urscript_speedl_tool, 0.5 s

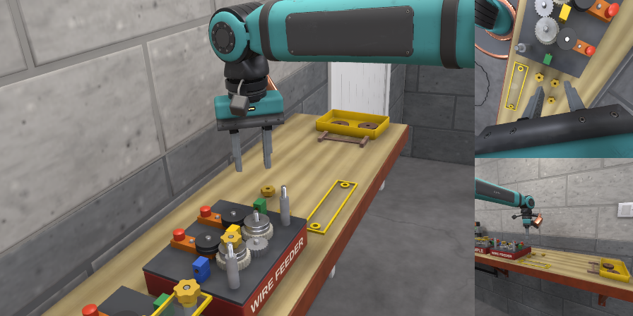R -3 338 705, 0 100 -1, -100 0 -8, 40. Camera 1350, -4 42 91, 100 9 0

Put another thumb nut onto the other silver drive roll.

speedl(in_tool([-0.152, -0.076, 0.116, 0.00, 0.00, -1.68]), a=5)
rq_move(163)
